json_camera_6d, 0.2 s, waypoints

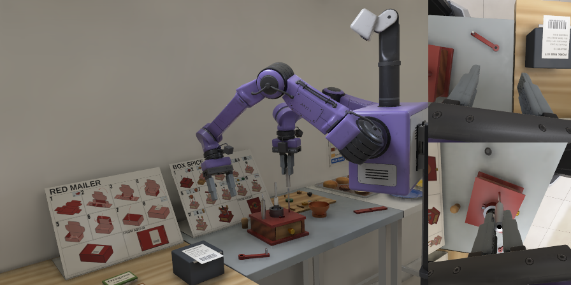R 273 107 1465, 6 99 14, 84 2 -54, 15. L 33 175 1321, 24 94 -23, -90 12 -42, 60. Base. Camera 568, -7 -99 -15
{"right": {"position": [0.273, 0.107, 1.465], "rotation": [0.534, -0.154, 0.831, 0.843, 0.022, -0.537], "gripper": 0.015}, "left": {"position": [0.033, 0.175, 1.321], "rotation": [0.370, -0.305, -0.877, -0.898, 0.125, -0.422], "gripper": 0.060}, "base": [0.000, 0.000, 0.000]}

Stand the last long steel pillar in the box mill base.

{"right": {"position": [0.273, 0.111, 1.466], "rotation": [0.534, -0.154, 0.832, 0.843, 0.023, -0.537], "gripper": 0.000}, "left": {"position": [0.033, 0.175, 1.321], "rotation": [0.370, -0.306, -0.877, -0.898, 0.124, -0.422], "gripper": 0.060}, "base": [0.000, 0.000, 0.000]}
